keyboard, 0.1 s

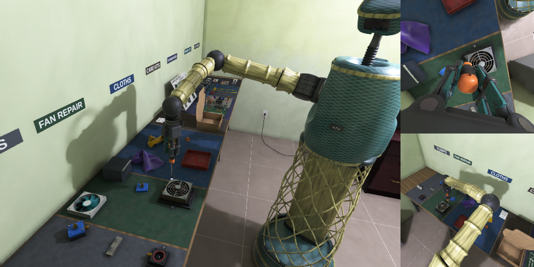R -103 618 937, -1 100 -1, 63 0 -78, 31. Base. Camera 858, 3 48 88, 100 -6 0

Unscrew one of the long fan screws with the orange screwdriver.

> e11 x31
